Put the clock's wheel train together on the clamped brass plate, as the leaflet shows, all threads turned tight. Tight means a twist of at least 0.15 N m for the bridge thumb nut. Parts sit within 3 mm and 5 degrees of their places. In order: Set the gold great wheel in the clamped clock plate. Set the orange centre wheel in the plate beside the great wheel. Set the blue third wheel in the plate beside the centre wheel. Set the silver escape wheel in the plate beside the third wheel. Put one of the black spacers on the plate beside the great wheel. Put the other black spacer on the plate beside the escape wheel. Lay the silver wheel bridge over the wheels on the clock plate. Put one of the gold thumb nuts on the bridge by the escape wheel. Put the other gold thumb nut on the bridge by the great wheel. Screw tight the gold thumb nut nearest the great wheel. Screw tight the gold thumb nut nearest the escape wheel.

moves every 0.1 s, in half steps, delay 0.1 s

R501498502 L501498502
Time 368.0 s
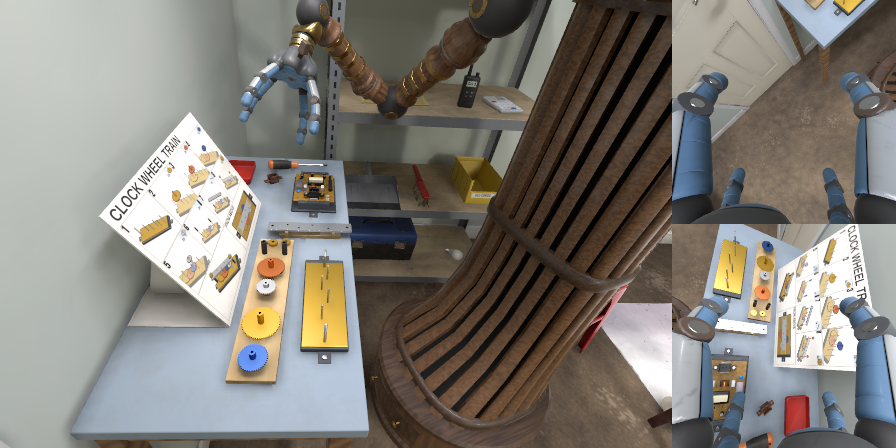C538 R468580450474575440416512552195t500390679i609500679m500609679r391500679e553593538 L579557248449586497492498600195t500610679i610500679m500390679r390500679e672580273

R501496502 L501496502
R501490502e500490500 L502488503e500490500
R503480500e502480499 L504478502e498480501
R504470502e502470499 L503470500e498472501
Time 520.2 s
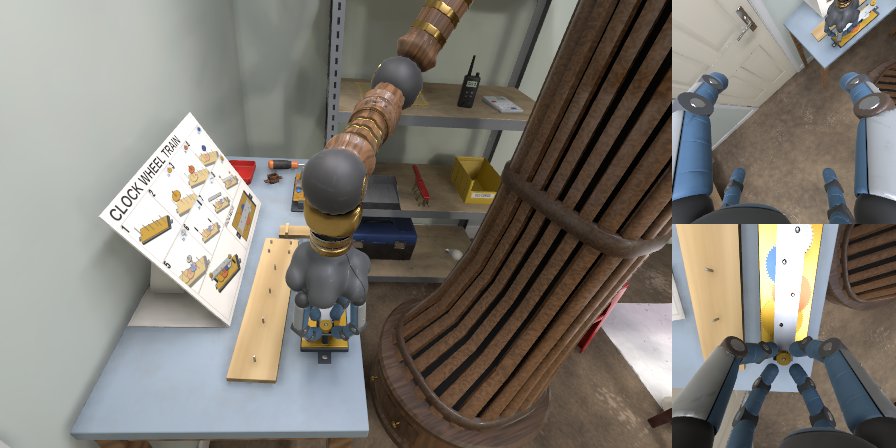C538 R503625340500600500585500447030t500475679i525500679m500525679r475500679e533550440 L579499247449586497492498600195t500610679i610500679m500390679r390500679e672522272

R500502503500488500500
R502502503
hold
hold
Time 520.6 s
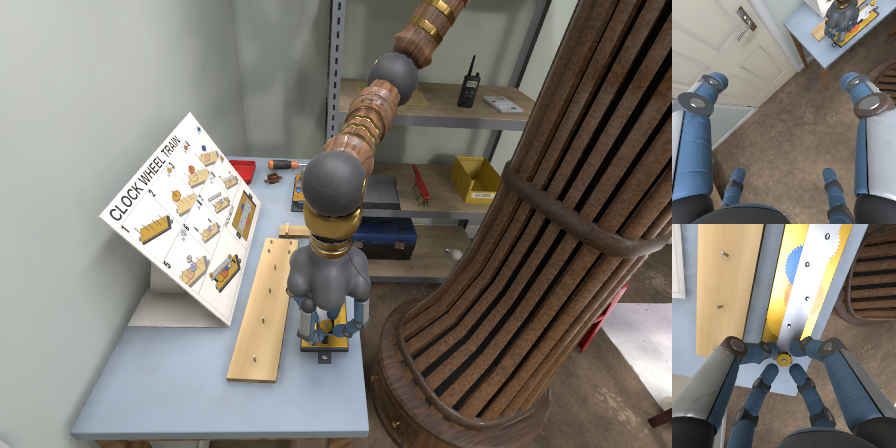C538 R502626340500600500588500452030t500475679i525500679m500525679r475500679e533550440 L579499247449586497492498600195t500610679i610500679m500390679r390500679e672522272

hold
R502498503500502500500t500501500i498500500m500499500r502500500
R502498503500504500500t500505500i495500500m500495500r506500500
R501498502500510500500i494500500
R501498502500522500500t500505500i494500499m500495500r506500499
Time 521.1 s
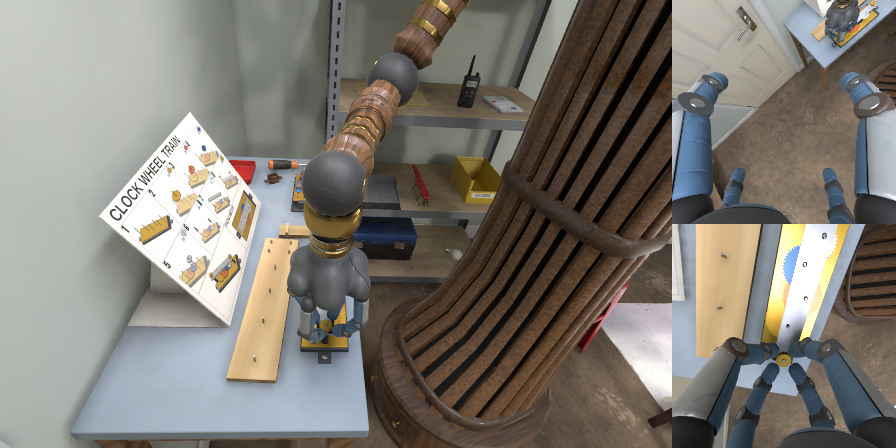C538 R502626340500600500586500449023t500479679i521500679m500521679r479500680e533550440 L579499247449586497492498600195t500610679i610500679m500390679r390500679e672522272

R502498503500550500500t500505500i494500499m500495500r506500499
R502498503500578500500t500503500i499501500m500495500r501500500
R502500503500590500500t500503498i494501497m499494497r507499497
R501500502498590501500t500509494i486502492m498486492r516497491
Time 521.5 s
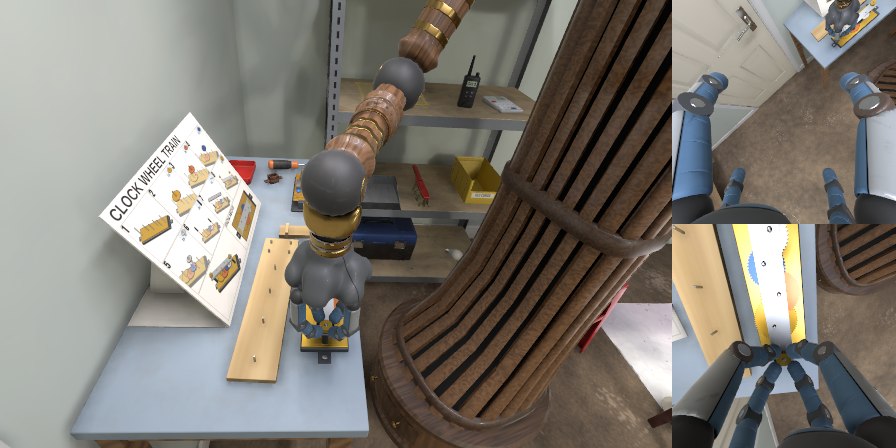C538 R502625340501600500548500412018t500481680i519499679m501519680r480501680e538552438 L579499247449586497492498600195t500610679i610500679m500390679r390500679e672522272

R501500502500580500500t500514491i479501487m498479486r523498486
R501500504500570500500t500515491i479503487m497480487r523496486
R501498504501566502500i480505488m494481488r522494487
R501502504501562502500t500512493i484507490m492487492r520491488
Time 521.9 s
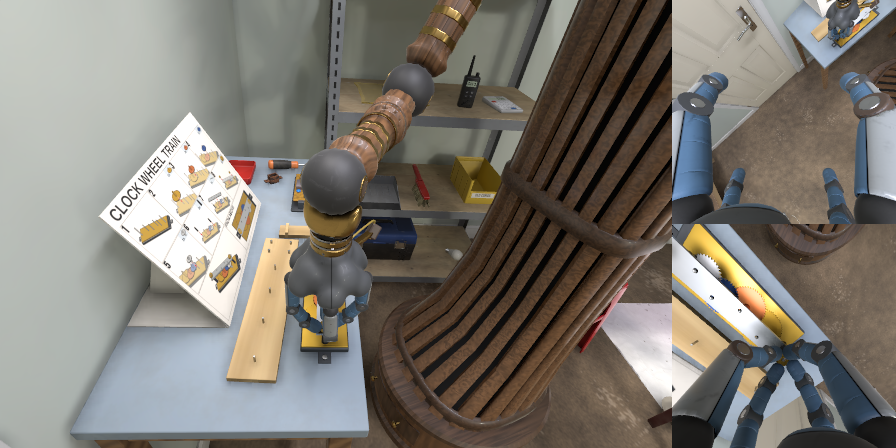C538 R502624340500600499493500400005t500488675i513497676m504513676r486505677e542554437 L579499247449586497492498600195t500610679i610500679m500390679r390500679e672522272

R501506504500546500500t500505497i486503492m496487493r515495491
R500498503500488500500t500506497i485503491m497486492r516496490
Rt500507496i484504490m496485491r517495489
Ri484503490
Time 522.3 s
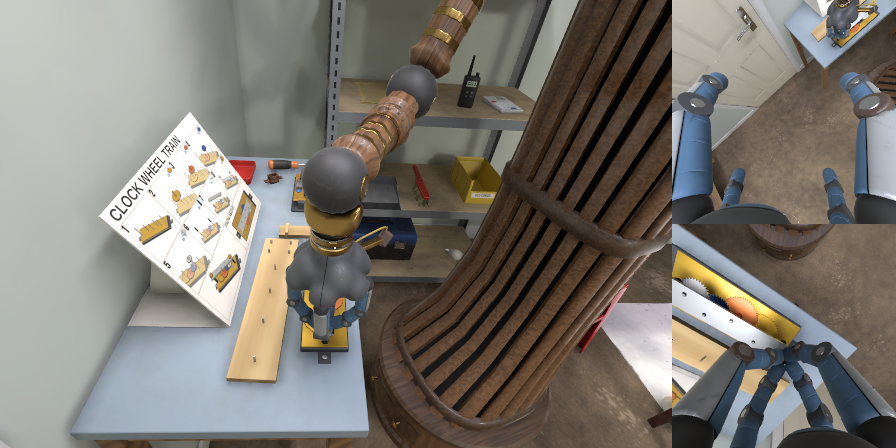C538 R502624340500600500486500401005t500488675i513498676m502513676r486503677e543554437 L579499247449586497492498600195t500610679i610500679m500390679r390500679e672522272

hold
hold
R502498503500500500500
hold
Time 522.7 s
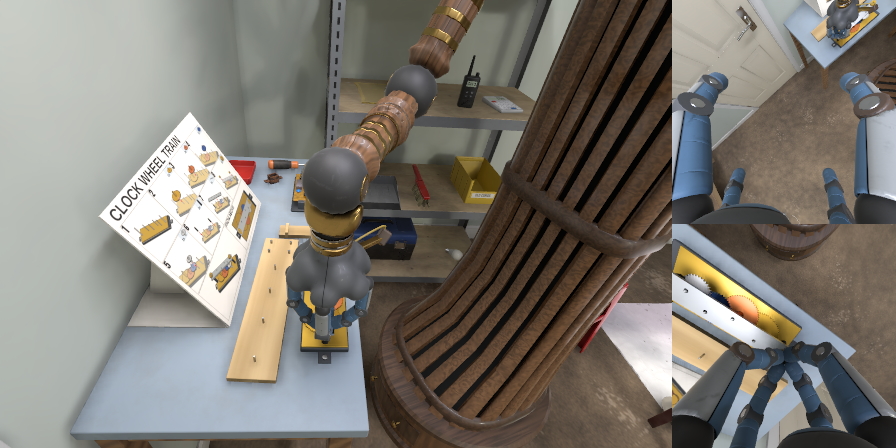C538 R502624340500600500486500401005t500488675i513498676m502513676r486503677e543554437 L579499247449586497492498600195t500610679i610500679m500390679r390500679e672522272

hold
hold
R502498503500500500500
hold
hold
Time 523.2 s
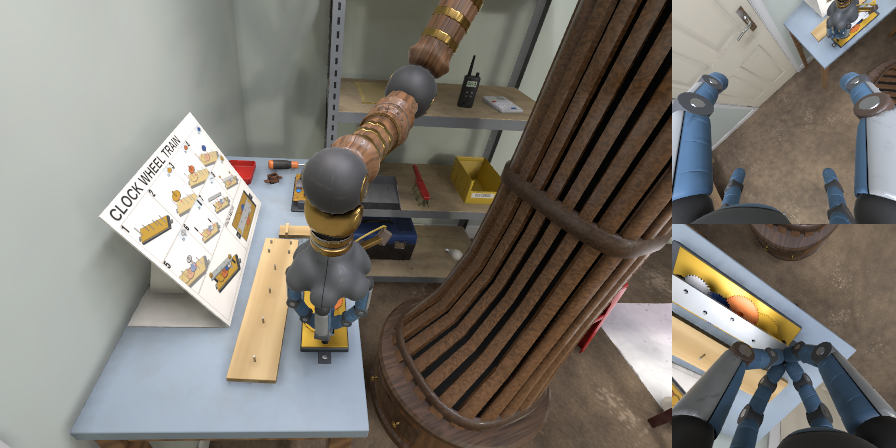C538 R502624340500600500485500401005t500488675i513498676m502513676r486503677e543554436 L579499247449586497492498600195t500610679i610500679m500390679r390500679e672522272

hold
R501498504500496500500
R500500503t500505497i487502493m498489493r514497492
R500500503498496501500t500497500i498502498m498499498r503497497
R500498503t500490503i508502502m498509502r493497501
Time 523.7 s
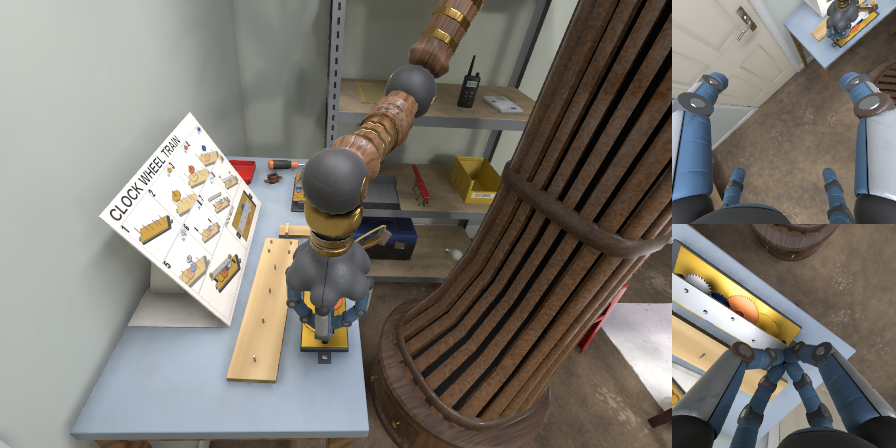C538 R502624340500600500486500401005t500488675i513498676m502513676r486503677e543554437 L579499247449586497492498600195t500610679i610500679m500390679r390500679e672522272

Rt500488504i511502503m498512503r490497502
R501496502500500500500m499511504r490498503
R501492502m500505502
R502486503
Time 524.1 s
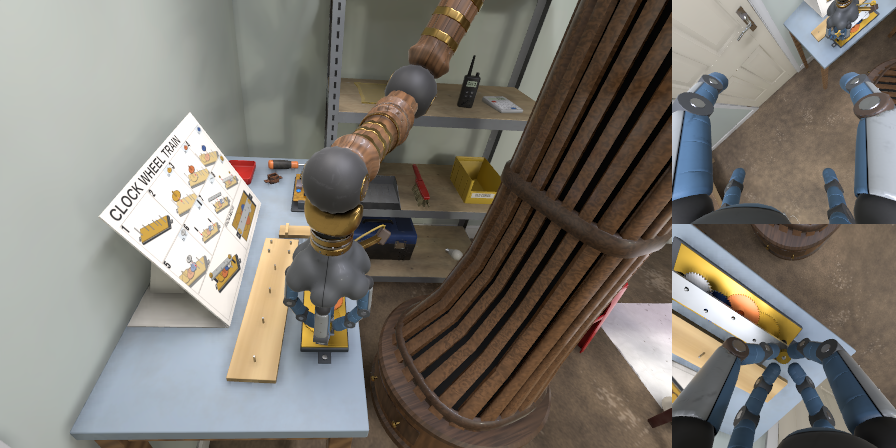C538 R502624340500600500487500401028t500476679i523499679m500524678r476500679e543554437 L579499247449586497492498600195t500610679i610500679m500390679r390500679e672522272

R501472509
R501460519500502500500
R500466544500510500500
R498480570500516500500
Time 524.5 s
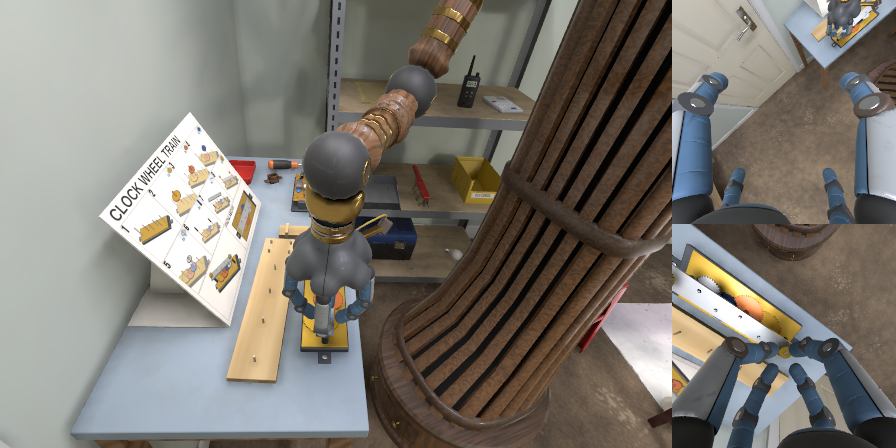C538 R502618343500600499486499401029t500475679i524499679m500524679r475500679e545556440 L579499247449586498492498600195t500610679i610500679m500390679r390500679e672522272

R497488583500518500500
R497490586502518499500
R497494586502518499500
R499500584502518499500
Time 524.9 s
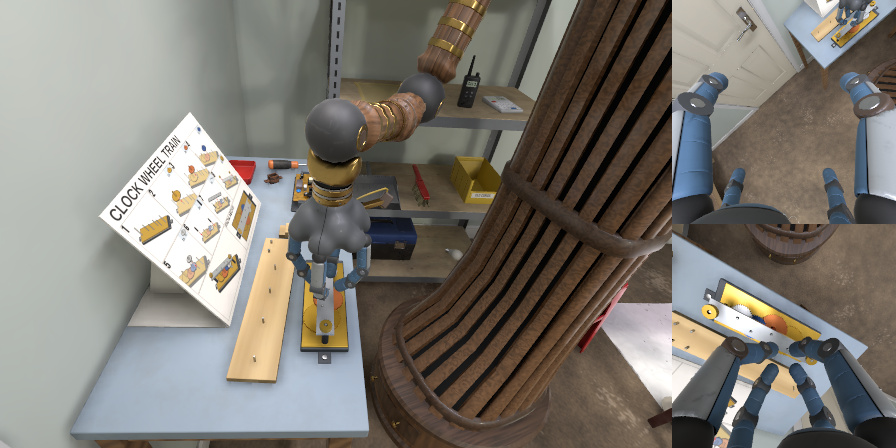C538 R502615360500600499472499404029t500475679i524499679m500524679r475500679e556562451 L579499248449586497492498600195t500610679i610500679m500390679r390500679e672522272

R499504584503518500500
R499506584503518500500
R498510577503516500500
R498510570503514500500
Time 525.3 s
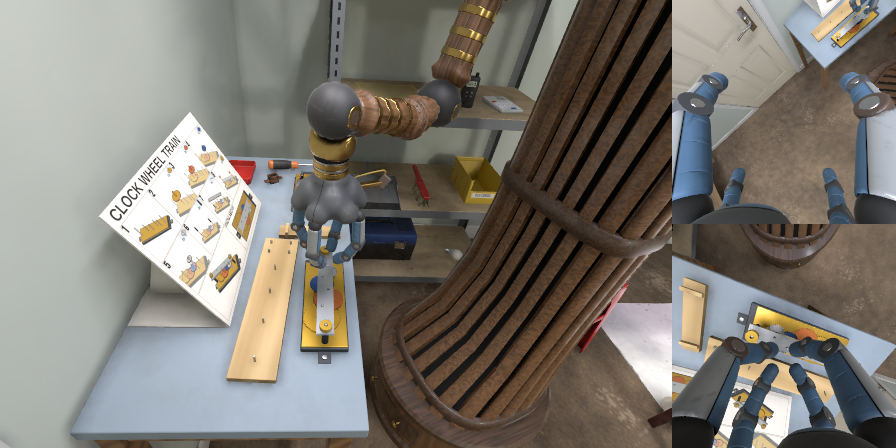C538 R501616378500600499459499409029t500475679i524499679m500524679r475500679e569566457 L579499247449586498492498600195t500610679i610500679m500390679r390500679e672522272

R499508554501512502500
R498506538501502502500
R499504520502464499500
R501500509502428499500
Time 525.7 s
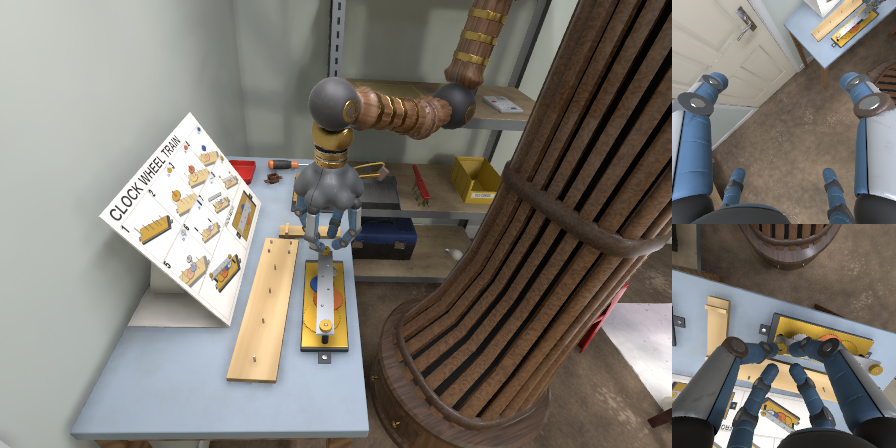C538 R501617388500600499458499409029t500475679i524499679m500524679r475500679e575567459 L579499247449586497492498600195t500610679i610500679m500390679r390500679e672522272

R500500503501412502500
R501500502500408500500
R502498503500408500500
R502498503500410500500
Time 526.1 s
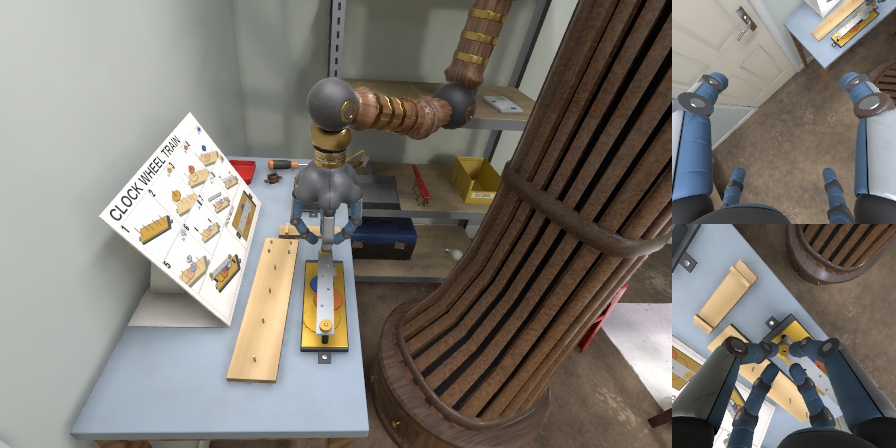C538 R500618389501600500524500403029t500475679i524499679m500524679r475500679e575567459 L579499247449586497492498600195t500610679i610500679m500390679r390500679e672522272

R501504502500410500500
R501510502500408500500
R502518503498408501500
R502522503498410501500
